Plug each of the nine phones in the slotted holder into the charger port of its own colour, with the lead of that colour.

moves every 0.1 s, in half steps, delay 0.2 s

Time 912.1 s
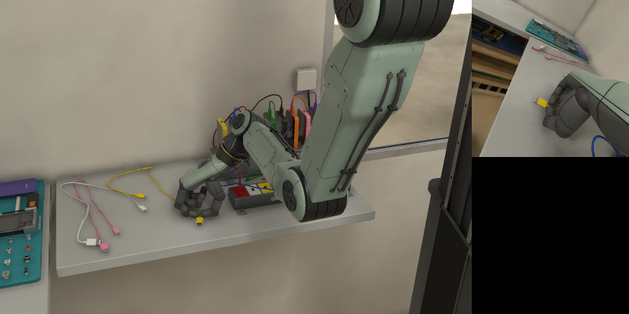C528 R476692525499599488400500506000t522545628i525568630m508553590r486548580e535629455

hold
Rt500504501i501496500
Rt500504500i501495499
Rt500505497i501494497
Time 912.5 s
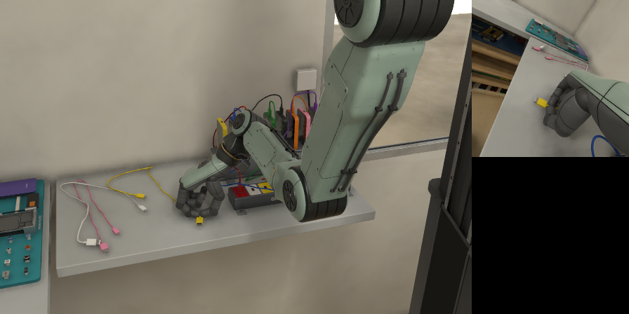C528 R476692525499599488400500506000t522547629i525564631m508553589r486548580e535629455

Rt502517490i503483489m500500497r500500497
Rt504527481i506475480m500500496r500500496
Rt505530478i507472477
Rm500500496r500500497
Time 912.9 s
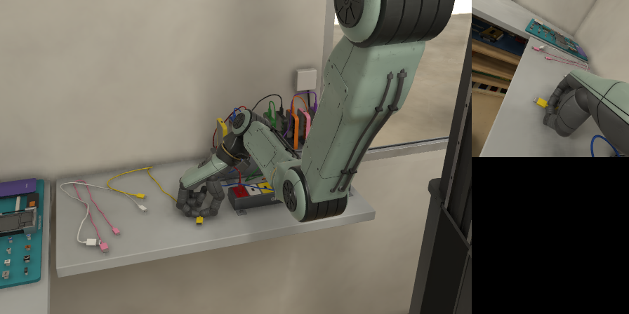C528 R476692525499599488400500506000t523547629i525563631m508553589r486548579e535629455

Rm500500496r500500497
Rr500500497
Rm500500496r500501497
Rm500500496r500501497
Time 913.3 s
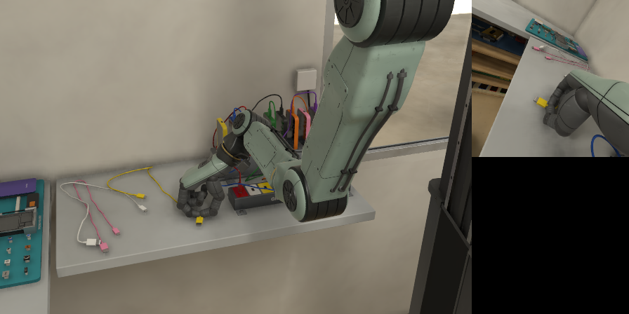C528 R476692525499599488400500506000t523548629i525562631m508553584r486548574e535629455

Rr500501497
Rm500500497r500501497
Rm500501497r500501497
R500498497r500501498
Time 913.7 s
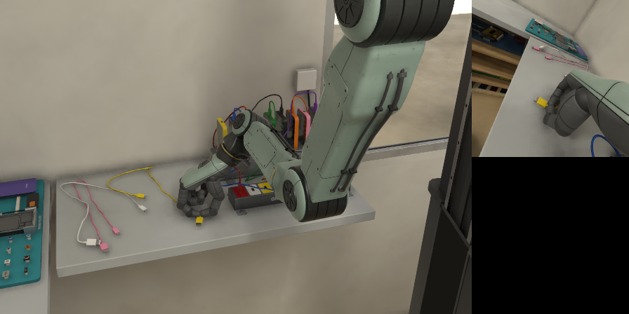C528 R476692525499599488400500506000t523548629i525562631m508553579r486549571e535629455

R500488497r500502498
R500476497
R500470497t504528480i506474479m500500499
R500478500t504525483i506477482m500501498r500501499
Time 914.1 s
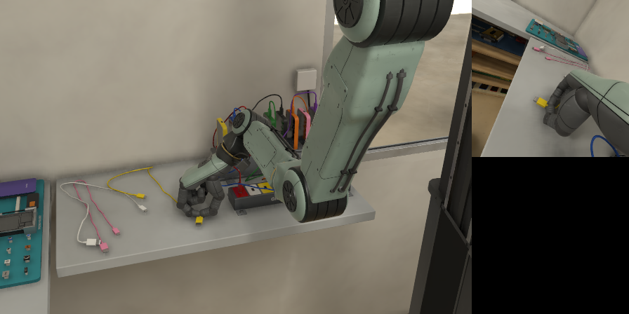C528 R476691525499599488400500505000t523548629i525562631m508554576r486551568e535629454

Rt503521486i505480485m500501497r500501498
Rt502517489i504483488
Rt501515491i503486491m500500499r500500499
Rm500500501r500500501
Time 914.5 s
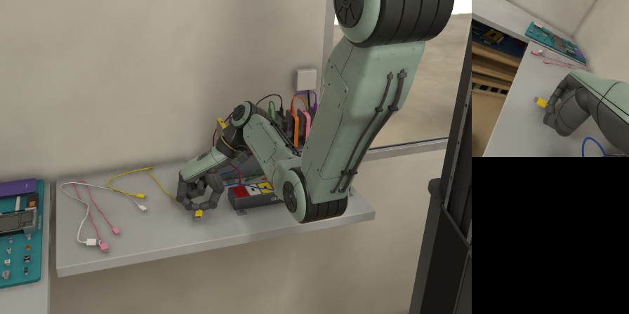C528 R476686525499599488400500505000t523548629i525562631m508555574r486553566e535629454

hold
Rm500499502
R500498500r500499501
R501488499505504497500
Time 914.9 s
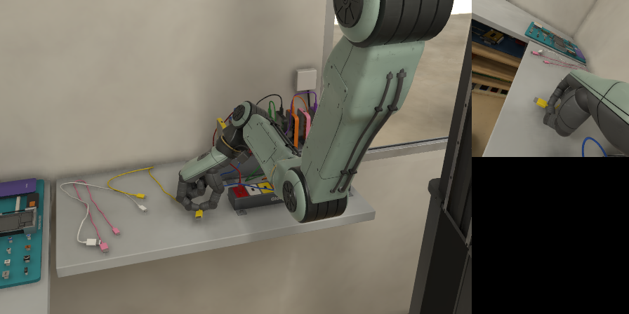C528 R476687525499599488400500505000t523548629i525563631m508555574r486553566e535629454

R506474500512510492500
R511460499521518489500
R520448499527522484500t502518489i504483488
R527440500533526481500t503521486i505480485
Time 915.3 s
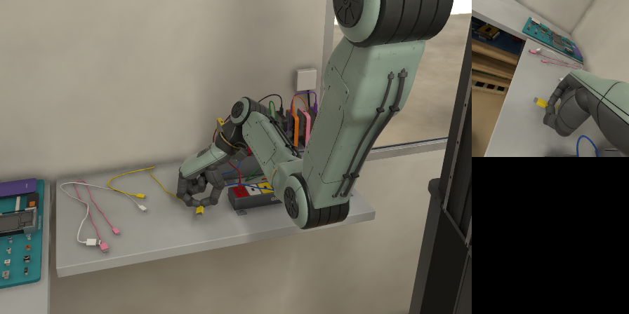C528 R477682525503600494401504511000t523548629i525563631m508554575r486552567e535631451

R534436504536530478500t503524484i505478483
R537434506537532477500t504528480i506475479
R543438512540532476500t505530477i507473476
R551446518544534475500
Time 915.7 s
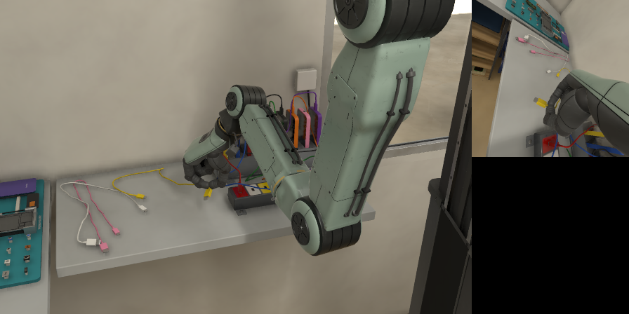C528 R485669527519597517407512534000t523548629i525562631m508554575r486552567e538635438

R557454524542534473500
R558468531542534473500
R559484536542534473500
R557496538541532475500
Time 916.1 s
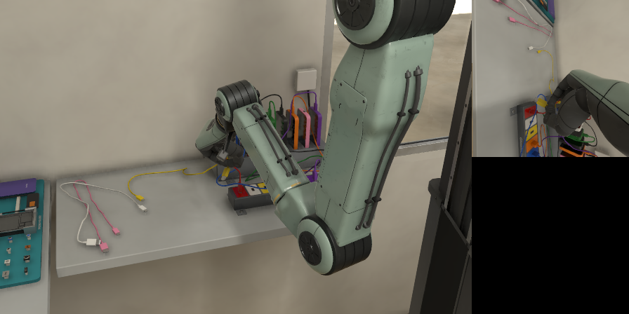C528 R497657532543582538422513561000t523548629i525562631m508554575r486552567e540637429

R554512535537530477500
R550522534536528478500
R547534534536528478500
R542548532533526478500
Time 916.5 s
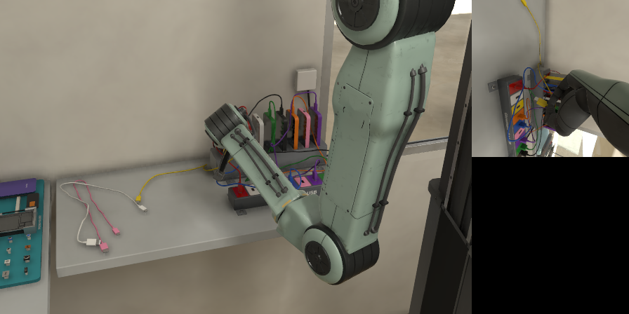C528 R511656540566560545441504581000t523548629i525562631m508554575r486552567e542637424

R531554525527520481500
R519548514519512488500
R510538506511506494500
R504524501
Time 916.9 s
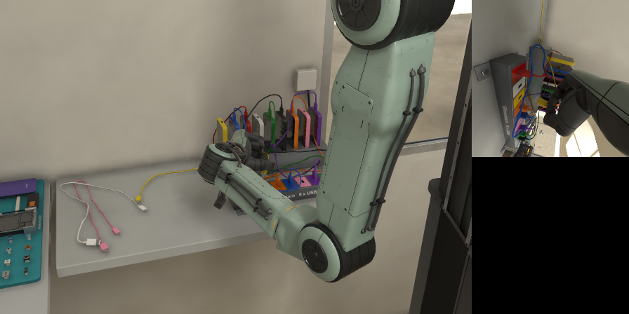C528 R520664546581540544456491589000t523548629i525562631m508554575r486552567e541637425

R500512500
R500506500t504527480i506474479
Rt503524484i505477483m500501498r500501498
Rt502520487i504481486m500501497
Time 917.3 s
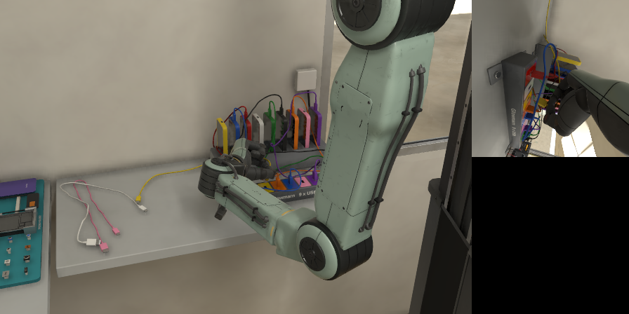C528 R521669547582537543457489590000t523548629i525562631m508554575r486552567e540637427

Rt502516490i504484489m500501498
Rt501515491i503485490
Rm500500502r500500501
hold
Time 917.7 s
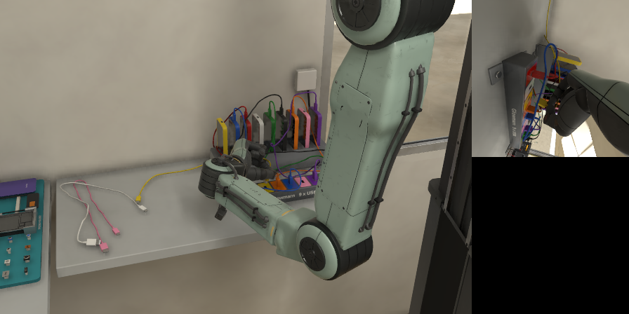C528 R521669547582537543457489590000t523548629i525562631m508555573r486552565e540637427

R500500500499504499500m500499502
R499500499498510496500
R496502499498518490500r500499501
R496504499496526486500
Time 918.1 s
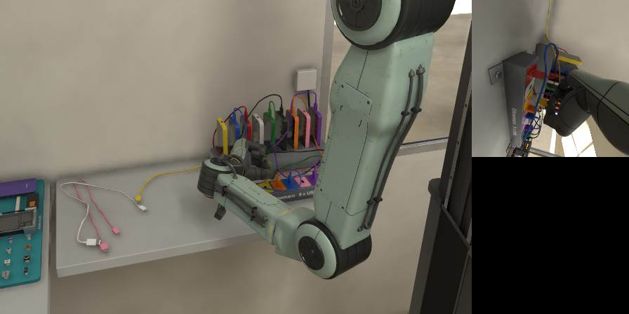C528 R521669546583537541459490591000t523548629i525562631m508554575r486552566e539637427

R496506499496530486500t502518489i504483488
R496504499497526489500t503521486i505480485
R496500499497518492500t503524484i505478483
Rt504526481i506475480
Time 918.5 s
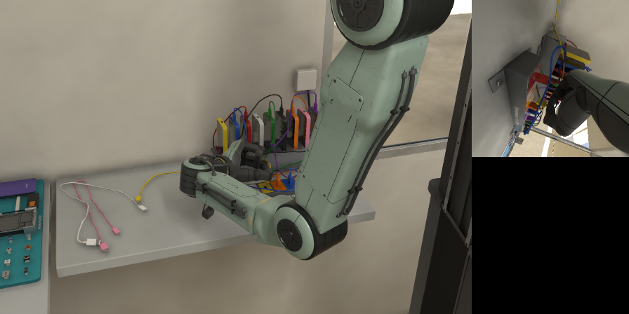C528 R521670545593529524477495597000t523548629i525562631m508554575r486551567e531634436

Rt503524484i505478483
Rt502520487i504481486m500501498r500501498
Rt502516490i504484489
Rt501515491i503485490m500501500r500501499
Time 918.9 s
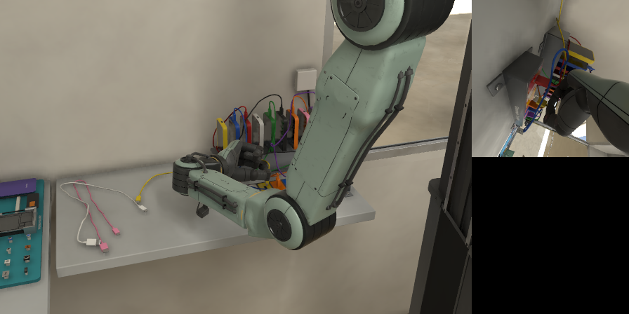C528 R520669545595527518482497598000t523548629i525562631m508554575r486551567e527632441

Rm500500501r500500501
hold
R500502500499496499500m500499501
R499506501494488498500
